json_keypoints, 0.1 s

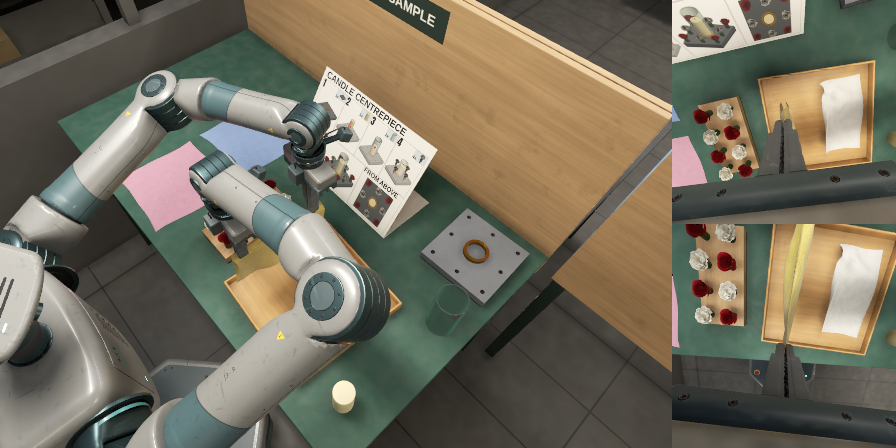R 426 24 228, -1 0 -100, -6 -100 0, 2. L 621 14 228, -1 -1 -100, -6 -100 1, 2. Base. Camera 264 -468 1078, 36 40 -84, 75 -66 1
{"right": {"points": [426.3, 23.7, 347.7, 426.3, 34.8, 227.7, 425.1, 12.8, 227.7]}, "left": {"points": [621.6, 14.8, 348.3, 620.2, 3.2, 228.3, 621.5, 25.0, 228.2]}, "base": [0.0, 0.0, 0.000]}

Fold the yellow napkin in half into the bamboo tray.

{"right": {"points": [427.2, 26.1, 348.1, 427.0, 36.0, 228.1, 425.8, 15.8, 228.2]}, "left": {"points": [622.5, 16.6, 347.8, 621.2, 5.6, 227.9, 622.4, 25.5, 227.7]}, "base": [-1.0, -5.4, 0.000]}
